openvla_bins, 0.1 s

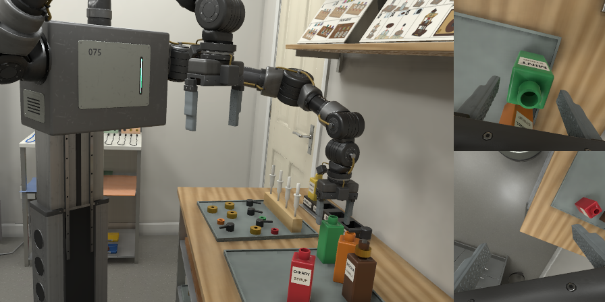R -27 -58 847, -7 97 22, 68 -12 73, 110. L 315 205 1267, -7 97 22, 98 3 19, 78. Base. Camera 598, 7 -97 -22

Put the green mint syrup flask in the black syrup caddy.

128 128 128 128 128 128 255 128 134 129 128 128 128 180 128 128 128
